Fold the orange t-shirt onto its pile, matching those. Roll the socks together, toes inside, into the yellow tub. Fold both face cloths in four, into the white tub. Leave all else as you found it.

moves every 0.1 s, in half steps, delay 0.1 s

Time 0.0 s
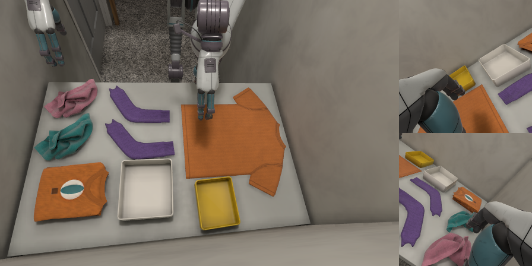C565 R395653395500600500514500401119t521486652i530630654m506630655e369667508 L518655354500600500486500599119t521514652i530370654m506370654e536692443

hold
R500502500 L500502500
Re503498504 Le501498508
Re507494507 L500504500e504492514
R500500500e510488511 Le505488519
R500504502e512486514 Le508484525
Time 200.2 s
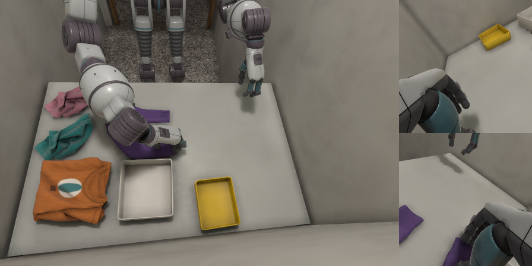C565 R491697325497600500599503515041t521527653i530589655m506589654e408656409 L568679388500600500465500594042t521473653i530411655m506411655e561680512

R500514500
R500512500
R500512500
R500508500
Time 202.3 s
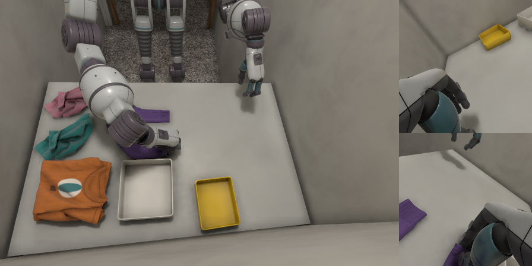C565 R490701325494600499599506515004t522544654i530568655m506569654e408656410 L568678389500600500465500594042t521473653i530411655m506411655e561680512

R494506499t500506499i500493499m500495500
R494506499t500507499m500495500
Rt500503499i500496499m500495500
Rt501509497i500492497m500499499
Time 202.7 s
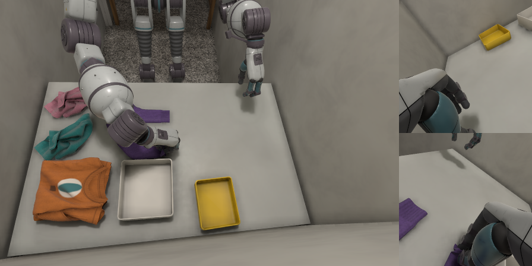C565 R489701324494600499599506515000t521545654i530565656m506563655e408656410 L568678389500600500465500594042t521473653i530411655m506411655e561680512

Rt502520493i499486494m500496497
Rt504530489i498481492m500493496
Rt504533487i498480491
Rm501494497
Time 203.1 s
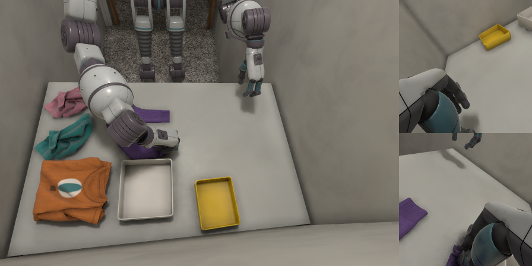C565 R489701324494600499599506515000t520545654i532561654m505561653e408656410 L568678389500600500465500594042t521473653i530411655m506411655e561680512

Ri496482492
hold
hold
R497498504
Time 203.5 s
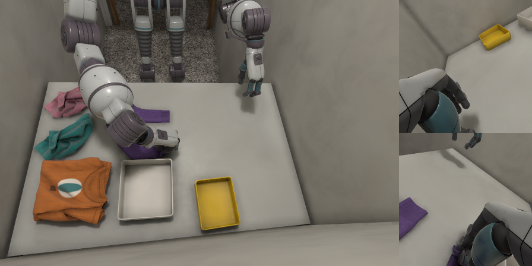C565 R489701324494600499599506515000t520546654i532561654m506562653e407656410 L568678389500600500465500594042t521473653i530411655m506411655e561680512

R497490506
R497482506500500498500
R499474508501500496500e497506508
R497470510501500494500
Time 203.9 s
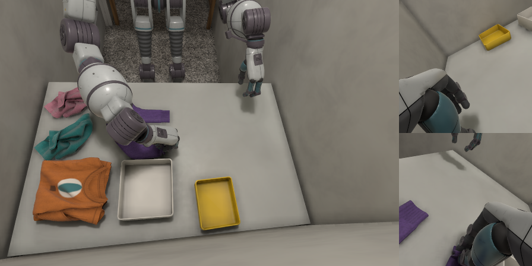C565 R488699325494600499599506515000t520546654i532561654m506562653e407657410 L568678388500600500465500594042t521473653i530411655m506411655e561680512

R498468510501500494500
R497468508501500494500
R499474508
R499480508503500496500
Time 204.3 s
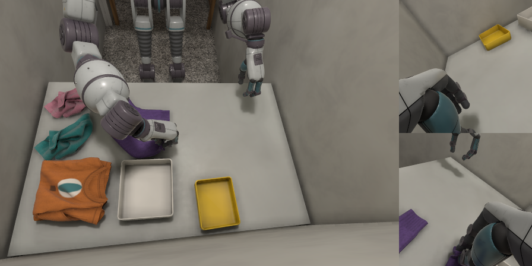C565 R488692327499600499599502515000t520546654i532561654m506562653e405657411 L568678388500600500465500594042t521473653i530411655m506411655e561680512

R499484506
R500492502
R500498502
hold
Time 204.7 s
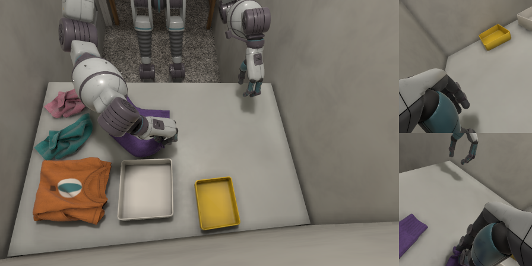C565 R488689328500600500599500515000t520546654i532561654m506562653e404658411 L568678388500600500465500594042t521473653i530411655m506411655e561680512

hold
R496492501
R493482505500502500500
R491476507500502502500
R489478508
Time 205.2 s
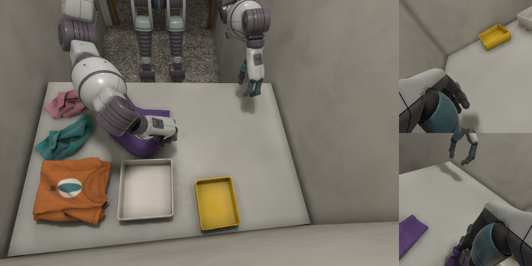C565 R487687329500600500599500514000t520546654i532561654m506562653e404657411 L568678388500600500465500594042t521473653i530411655m506411655e561680512

R489476508500502502500
R488474510500502502500
R488472512
R486470514499502504500
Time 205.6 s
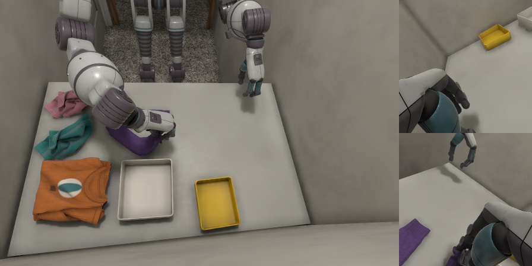C565 R485682331498600499599502513000t520546654i532561654m506562653e401657412 L568678388500600500465500594042t521473653i530411655m506411655e561680512

R485470516
R485470520501502504500
R485470522501502504500
R484470524499502504500
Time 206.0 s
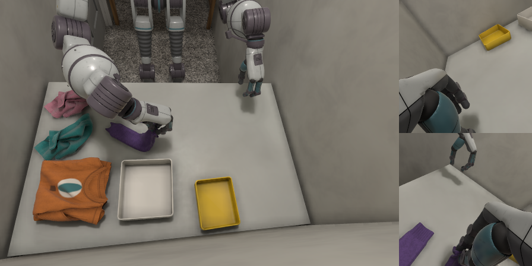C565 R482676334496600499599504512000t520546654i532561654m506562653e398657412 L568678388500600500465500594042t521473653i530411655m506411655e561680512

R484470528499502504500
R485474532501502504500
R486478536501502504500
R487484543501504504500
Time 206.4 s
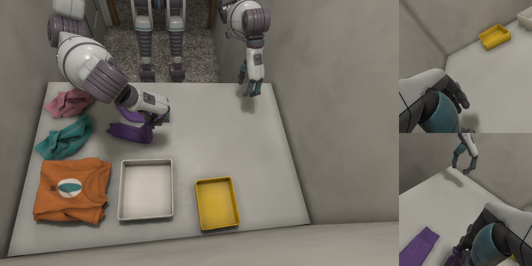C565 R479670339493600498599507510000t520546654i532561654m506562653e394657414 L568678388500600500465500594042t521473653i530411655m506411655e561680512

R486486554501504504500e482516528
R484486566501502504500e475516533
R485488575499502504500e449502527
R485490575499502504500e440494521
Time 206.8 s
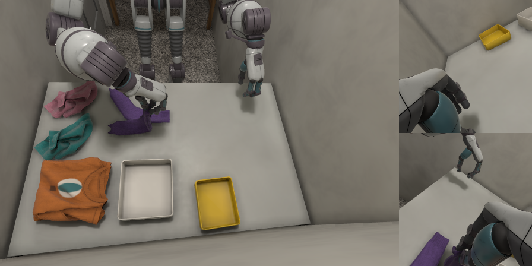C565 R475667350490600499599510508000t520546654i532561654m506562653e389660419 L568678388500600500465500594042t521473653i530411655m506411655e561680512

R486494565501502504500
R490496551501502504500
R500502528
R507512509
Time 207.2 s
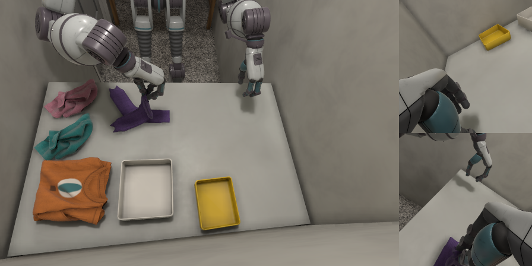C565 R472665364487599498599513506000t520546654i532561654m506562653e380660424 L568678389500600500465500594042t521473653i530411655m506411655e561680512

R515530496502500500500
R522546491
R526558492
R526560492
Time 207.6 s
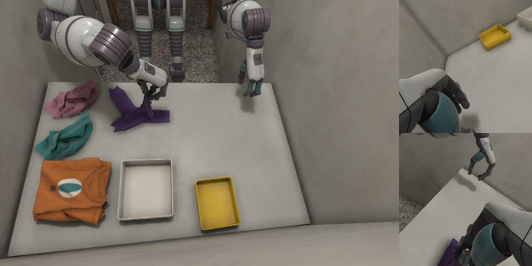C565 R474669365486599499599514506000t520546654i532561654m506562653e381661425 L568678388500600500465500594042t521473653i530411655m506411655e561680512

R522554491
R519548493
R513540494
R513538496
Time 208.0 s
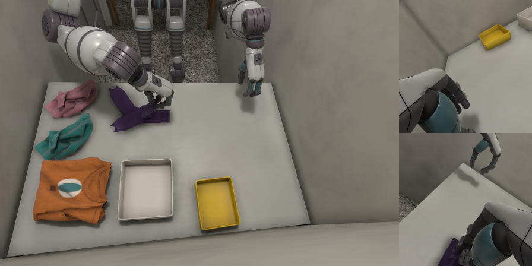C565 R480682363486599499599514506000t520546654i532561654m506562653e384664427 L568678388500600500465500594042t521473653i530411655m506411655e561680512

R511534496
R511532496
R507528495
R507526495
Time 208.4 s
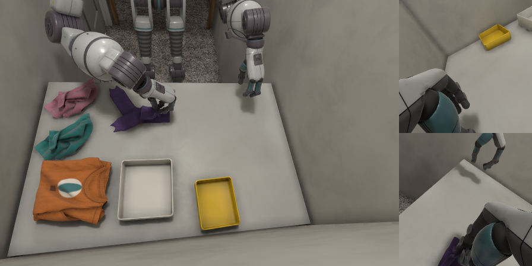C565 R482689362486599499599514506000t520546654i532561654m506562653e386665428 L568678388500600500465500594042t521473653i530411655m506411655e561680512

R507524497
R507524497e511508508
R504522499
R504518499
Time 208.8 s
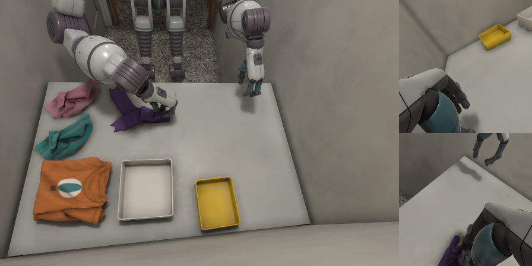C565 R483694361486599499599514506000t520546654i532561654m506562653e387666429 L568678388500600500465500594042t521473653i530411655m506411655e561680512

R502510498
R502504498
hold
hold
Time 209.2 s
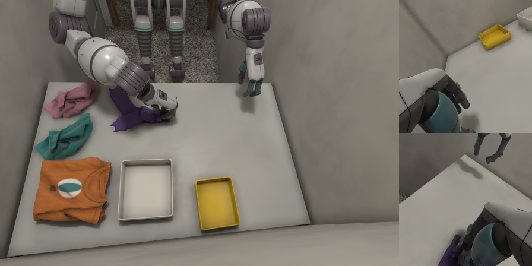C565 R484697360486599499599514506000t520546654i532561654m506562653e388667430 L568678388500600500465500594042t521473653i530411655m506411655e561680512

Rt504531488i496482492
Rt503519493i498496498m500503499
R500498500t502494499i498516502m499516501
R500498500500500498500t501476500i499525500m500530502
R500498500t502471501i499526500m500523501
